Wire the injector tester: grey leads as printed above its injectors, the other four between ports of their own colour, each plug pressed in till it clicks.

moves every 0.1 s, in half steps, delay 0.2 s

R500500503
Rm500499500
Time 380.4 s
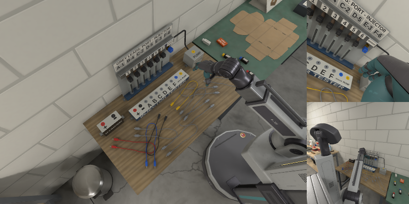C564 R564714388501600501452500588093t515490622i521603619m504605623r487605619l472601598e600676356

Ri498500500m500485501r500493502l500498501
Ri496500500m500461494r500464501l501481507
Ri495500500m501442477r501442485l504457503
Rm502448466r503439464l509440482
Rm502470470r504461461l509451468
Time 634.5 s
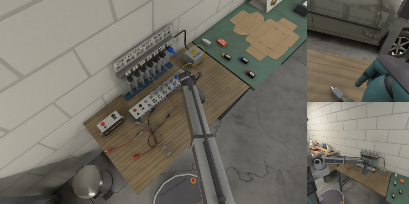C564 R579781386535592517542501409012t515526622i515569623m506536587r491531578l482532570e549730377

hold
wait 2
R497500500
hold
R497500500
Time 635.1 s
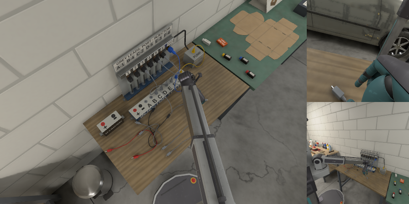C564 R580782386535592516542500409012t515526622i515569623m506536587r491531578l482532570e549730378

hold
hold
R513504507t500501500i500499500
R525508514501502499500t500504499i500496499
R528518517500504497500t501513497i502487498m501499497r500499497l501499498
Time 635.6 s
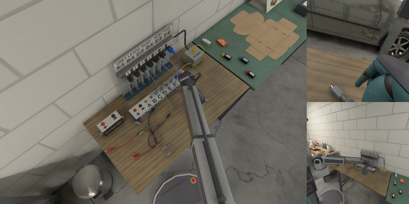C564 R579782386535592516542500409012t515526622i515569623m506536587r491531578l482532570e549730378

R527526516500504497500t499500500i500501500m501500500r500500499l500500501
R520528511t500506498i501494499m500500499r500500498l500500499
R511526506t499494502i499506501m500501502r500500501l500501502
R503520503
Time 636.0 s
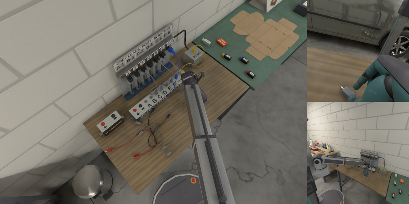C564 R585786389537592516540500409000t516533620i516561622m507536585r491531577l482532569e553734381

R500514500i499506501
R499508501l500500501
Ri500501500
hold
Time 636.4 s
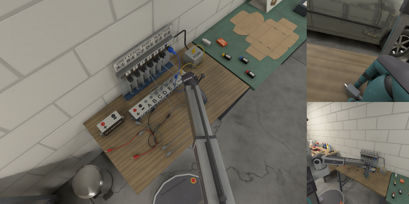C564 R586791390537592516540500408009t515528622i515567623m507537587r491531579l482532570e555738382

R500502500
Rt500501500i500499500
Rt500505500i500497500
Ri500496500
Ri501496499
Rt500505500i501495499
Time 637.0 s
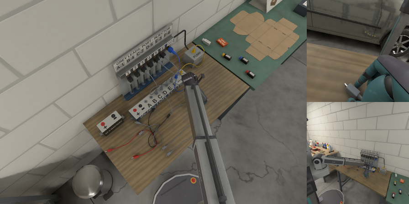C564 R586791390537592516540500409008t515529622i515567623m507537587r491531579l482532570e555738382

Rt499504500i500498500
Rt499505500i499502501
Rt499502499i499505501
Rt500509496i501497499m500499497r500500497l501500498
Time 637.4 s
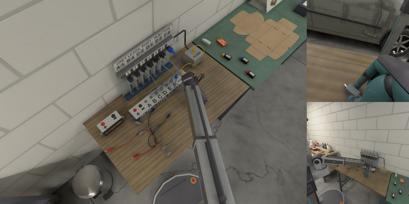C564 R586791390537592516540500409001t516533622i516562622m507537587r491531579l482532570e555738382

Rt501518493i502485496m500498496r500499496l501499496
Rt502519493i503482495m500498496r500499496l502499496
Rt501511497i501489498m500498496r500499496l502499496
R499498501500498500500t501505499i501493499m500498496r500499496l502500496
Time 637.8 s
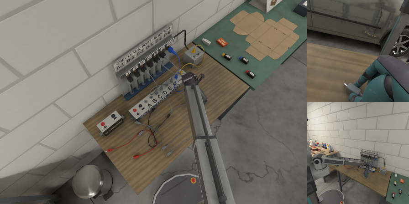C564 R586791390537592516540500409000t515538620i516563622m507536585r492531577l482532568e555738382

R499496501500488500500m500498496r500499496l501499496
R499494504500476500500t501506498m500499496r500499496l501499496
R499496504500462500500t501508497i501494499m500499496r500499496l500499497
R497500506503452497500m500499496r500499496
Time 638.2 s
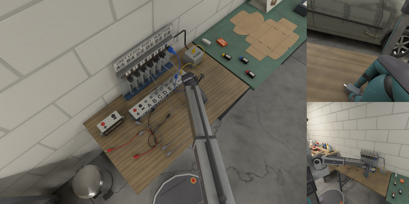C564 R586790390536592517543500410000t515538622i516563622m507534581r492530573l484531563e554738381

R496506504508452489500t501509497m500499496r500499496l500501498
R496508501518460482500i501493499m500499496r500500496
R496508499527476476500t502510496i501491498m500499496r500500496l500501498
R494508497531492472500t502511495i501489497m500500496
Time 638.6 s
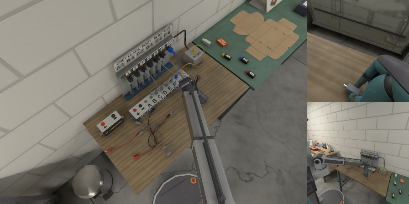C564 R586791391532590530569500427000t515538622i516563622m507533576r492528569l483530559e550738371

R496508499528500475500t502513495i502487497r500500497
R497506500521500482500t501514494i502485496m500501498
R500504500513500490500t502515493i503483495m500500498r500501497
hold
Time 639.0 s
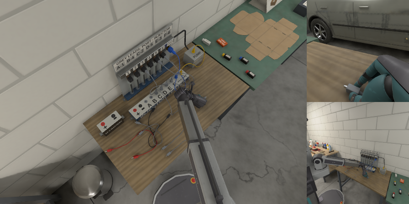C564 R585791392542576550576500435000t516539621i516563622m507532572r492528566l483531557e544745360

hold
Rl501500500
Rt502517493i502482495
R501498501t502518492i502481494
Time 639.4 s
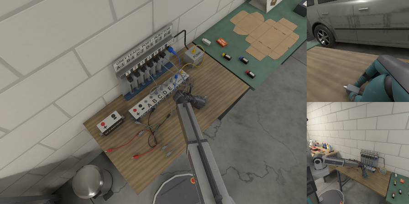C564 R585791391545571554577500436000t516539621i516563622m507532570r492529564l483531557e542748358

R501494501
R500486500
R500474500t502513495i502488497
R497456497t502507498i501493499
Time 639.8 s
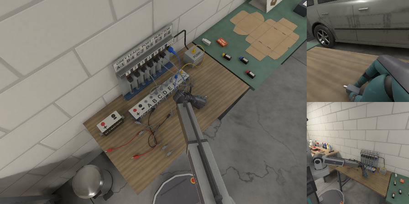C564 R585790392545571554576500436000t516539621i516562622m507532570r492529564l483531556e543747358

R494440494
R483420492497492503500
R470406490494484506500t501508497
R456394490492476506500
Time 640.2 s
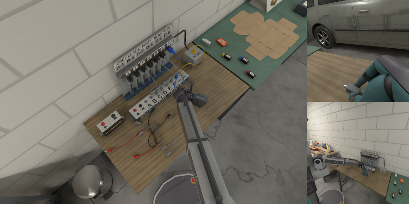C564 R585782391545571554576500436000t516538621i516563622m507532570r492529564l483531556e542739357

R442392493490470507500t501511496i501491498
R431396493489464508500t502513495i502488497
R421402494489460508500t502515494i502486497
R414408496489456508500t502516493i503484496
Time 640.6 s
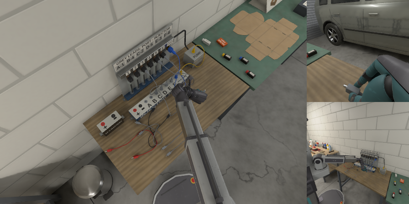C564 R575761389533576556586501448000t516538621i516563622m507532570r492529564l483531556e538718349

R405416499490454507500t502518492i503481495
R398428500492452506500t502519491i503481494
R393438503492450506500
R388450504492446503500
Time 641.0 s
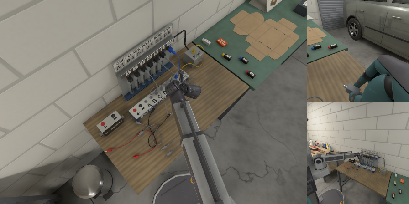C564 R557741388511582556597503477000t516539621i516562622m507532570r492529564l483531556e530698339

R383462507493444501500
R380480510497444500500
R376492514499444499500
R376508517500446497500
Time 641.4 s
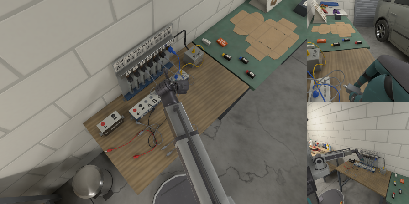C564 R532730388489586550599504514000t516540621i516563622m507532570r492529564l483531556e519687332

R380520521501450499500
R388530527503456497500
R400536530503462497500
R417538533503476500500
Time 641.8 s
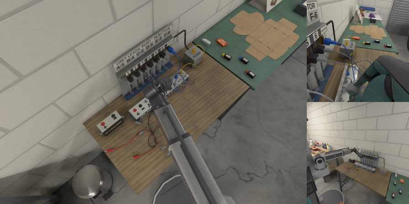C564 R506731390473587542586502550000t516540621i516563622m507532570r492529564l483531556e507688330

R438532534503488500500
R458522531
R473516524t503515494i502484496
R489508514t503509497i501490498
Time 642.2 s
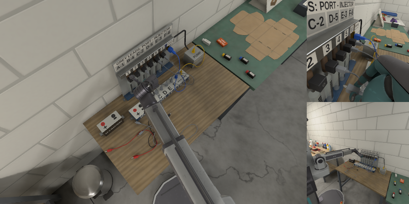C564 R488737396468587538576500566000t516540621i516563622m507532570r492529564l483531556e497694335

R497502506t502506497i500492498
Rt502508497
Ri501493499
Rt501509497
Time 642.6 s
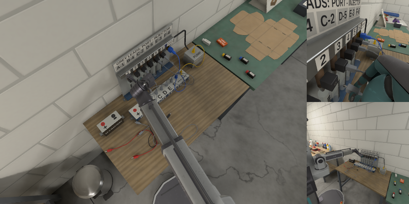C564 R484739399467587538575499566000t516539622i516563622m507532570r492529564l483531556e494696338

hold
R501502501
R503502503
hold
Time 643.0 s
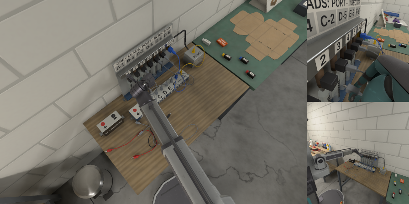C564 R484739399467587538575500566000t516538621i516563622m507532570r492529564l483531556e494696338

R501500501
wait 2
R496498504497498500500
R492498508494494497500
R489498511494492497500
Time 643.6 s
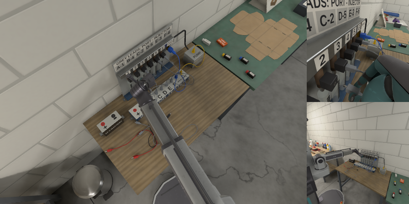C564 R484739399467587538575500566000t516538621i516563622m507532570r492529564l483531556e494696338

R489498511496494496500
R492498508
R496500507
R497500506
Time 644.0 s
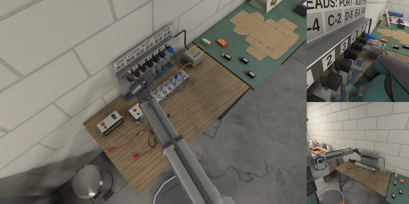C564 R482739401467588534573500569000t516538621i516563622m507532570r492529564l483531556e493694341

R496500507
R493502507
R492502508
hold
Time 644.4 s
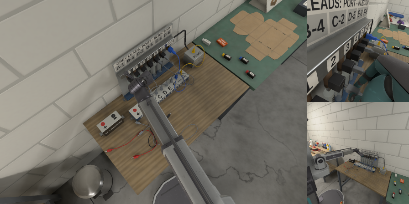C564 R481739402468589533572500569000t516538621i516563622m507532570r492529564l483531556e491694342

Rt502511496i501491498
Rt503513495i502488497
Rt503515494i502486497
R499502504t503516493i503483496
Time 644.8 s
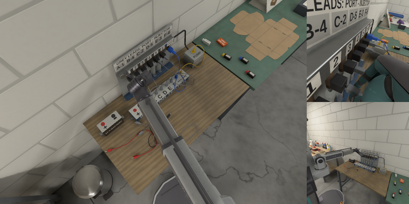C564 R480739403468589533572500569000t516538621i516563622m507532570r492529564l483531556e490694343

Rt503519491i503480494
R496502504500498500500t505529484i506470488m500500501r499500499l500500502
R494504506501496501500t506532480i507466485l500500501
R490504507501494501500t506533480i507464484
